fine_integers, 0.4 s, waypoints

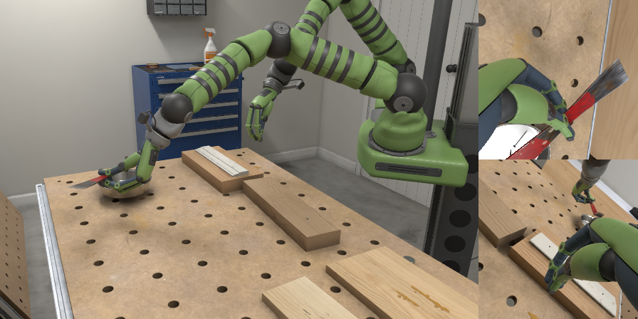R 477 284 117, 5 11 -99, 44 89 12, 0, tips 14 38 145, 24 46 144, 5 47 144. L 769 688 94, 91 14 -38, 41 -40 82, 1, tips 19 -27 147, 23 -45 139, 7 -41 136. Camera 148 1539 502, 28 -90 -34, -95 -30 1
47688,28411,11664,7090,30284,1905,0,1403,3767,14521,2409,4598,14431,533,4689,14449,76918,68780,9434,18328,13253,13468,69,1870,-2717,14694,2280,-4507,13946,682,-4066,13610

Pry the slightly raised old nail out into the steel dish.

47609,28506,11609,7087,30282,1899,0,1352,3608,14510,2395,4531,14405,457,4593,14442,78280,68485,6764,16157,14875,11177,0,1843,-5088,14480,1901,-3117,13139,458,-2938,12707
